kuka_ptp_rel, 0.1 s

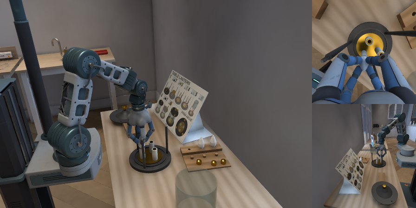R joints 75 -115 15 117 0 48 122, 363 54 122, 0 0 -100, 13 -99 0, 20, tips 0 -19 156, 19 0 157, 0 20 156, -20 0 157. Torso joints 592. Base. Camera 307 -974 785, 12 90 -43, 99 -15 -5

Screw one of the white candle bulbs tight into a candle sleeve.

PTP_REL {A1 0.54, A2 -0.39, A3 0.28, A4 -0.41, A5 -0.05, A6 0.11, A7 11.37}
GRIP(3.8)
